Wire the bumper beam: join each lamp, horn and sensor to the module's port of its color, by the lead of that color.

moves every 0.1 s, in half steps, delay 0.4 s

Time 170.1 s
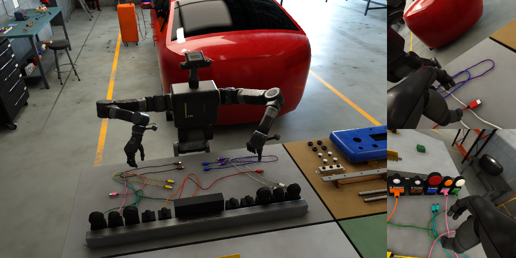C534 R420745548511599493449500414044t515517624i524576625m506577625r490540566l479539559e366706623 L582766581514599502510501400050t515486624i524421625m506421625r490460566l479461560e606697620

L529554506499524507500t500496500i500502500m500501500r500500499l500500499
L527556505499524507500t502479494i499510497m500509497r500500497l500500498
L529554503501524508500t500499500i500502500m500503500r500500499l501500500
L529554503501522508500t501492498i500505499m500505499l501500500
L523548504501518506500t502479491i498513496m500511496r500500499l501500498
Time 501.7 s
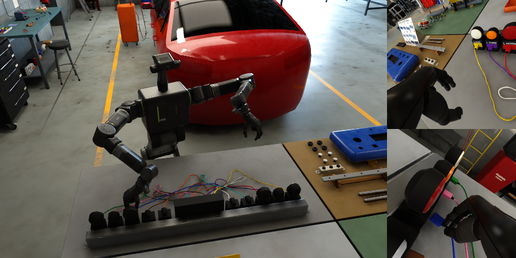C534 R414786505503599487401501484000t514537625i524552626m506550626r490540565l479540558e380708557 L573745598493599488411499546044t516483624i524424625m506424625r490460566l478461560e579703691

R507496472i495480490r500500497l501501498
R508498481t507540478m498482488l500500498
R506498487t507540479r500501497l500500498
R504498493t507541478m498481488l500500498
R501500498t507541477l500501498
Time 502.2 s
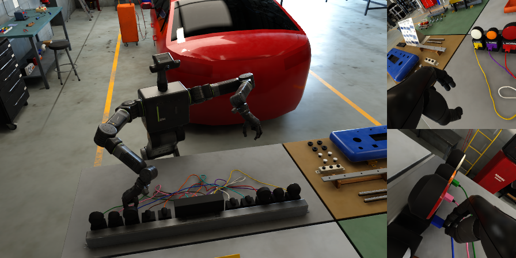C534 R413786503502599488401500485000t513538625i523551626m506550626r490540561l479540555e381709557 L573745598493599487411500546044t516483624i524424625m506424625r490460566l478461560e579703691

Rr500501499
R504500495i494479490r500501499
hold
Rt507542477r500501499
Rt506541478i494480490
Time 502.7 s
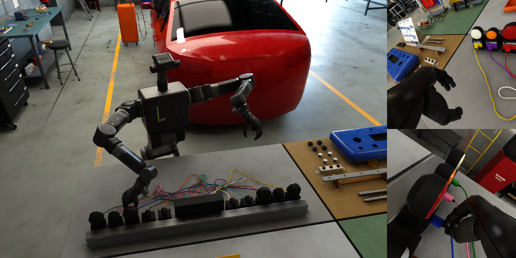C534 R413786503502599487401500485000t513538625i523551626m506550626r490541557l478541552e380709557 L573745598493599488411499546044t516483624i524424625m506424625r490460566l478461560e579703690

Rt505535483i495485493m498486491r500501500
Rt503512495i501507501m500505498r500498502l500499501
Rt501482500i500526501m500527500r500499505l501498506
Rt500471499i498532500m500532500r500498509l500498505
Rt500466500i498530498m499530500
Rt500482499i498516498m499514499l500500502
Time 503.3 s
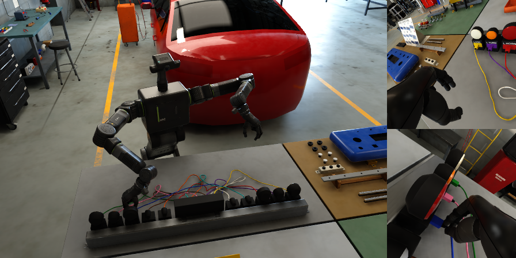C534 R413786503502599487401500485000t514538625i526550626m507550626r490542556l478541551e380709557 L573745598493599488411499546044t516483624i524424625m506424625r490460566l478461560e579703691

Ri499505499
Ri500499500m500499500l501500502
Rt500501500m500499500
Rl500500502
hold
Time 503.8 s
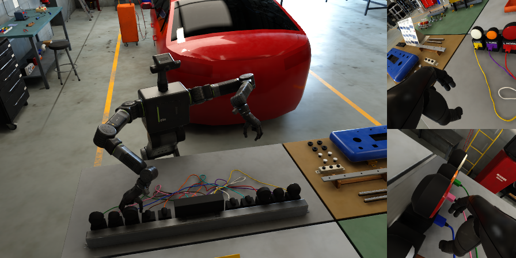C534 R414786502503599486401501484062t515508624i524586625m506585625r490540565l478539557e380709557 L574745597493599488411499546044t516483624i524424625m506424625r490460566l478461560e579703691

hold
R499496502
hold
R498486506
R497470513
R493448528
R490426549
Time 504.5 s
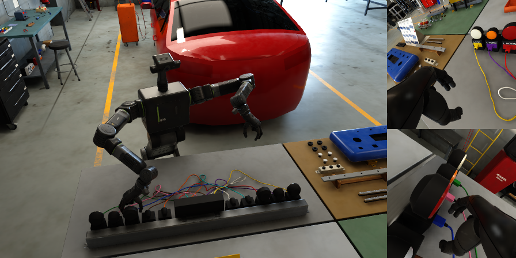C534 R414786502503599486401501484060t515509624i524584625m506584625r490540566l478539559e380709557 L573745597493599488411499546044t516483624i524424625m506424625r490460566l478461560e579703691

R487414572
R484412591e447450529
R481416604e446452533
R479422613
R481426614e454458537
